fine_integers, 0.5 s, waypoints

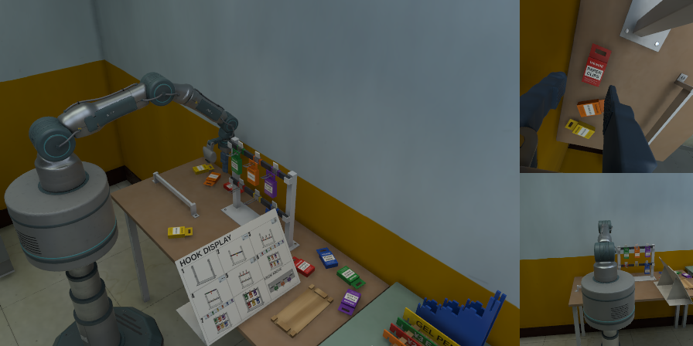R 671 -273 130, -2 5 -100, -96 29 3, 62. Base. Camera -760 -1264 1240, 73 41 -55, 50 -87 1
67146,-27335,12975,-18552,25127,837,6157,0,0,0

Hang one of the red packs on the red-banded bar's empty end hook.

67665,-27242,1555,-17733,25945,-15,6156,-1,-4,-2
